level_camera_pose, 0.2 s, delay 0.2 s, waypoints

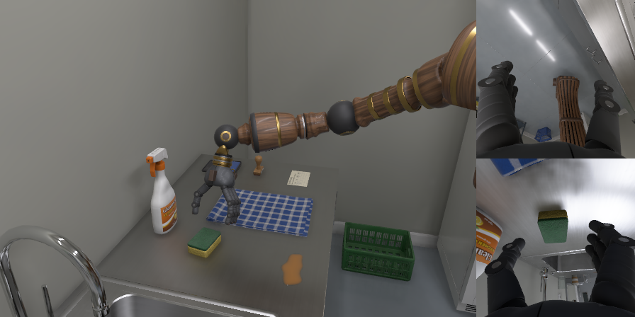R -82 615 954, -18 90 -39, 90 0 -43, 104, tips 0 -61 145, 23 60 147, 0 60 147, -23 60 147. L 182 461 77, 0 100 0, -48 0 88, 126, tips 0 76 145, 23 -74 147, 0 -74 147, -23 -74 147. Camera 702, -1 41 91, 100 1 0
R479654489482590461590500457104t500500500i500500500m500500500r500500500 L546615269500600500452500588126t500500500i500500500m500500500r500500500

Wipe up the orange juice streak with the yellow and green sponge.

R474667478481590462589500454084t500510500i500489500m500489500r500489500 L545615269500600500452500588126
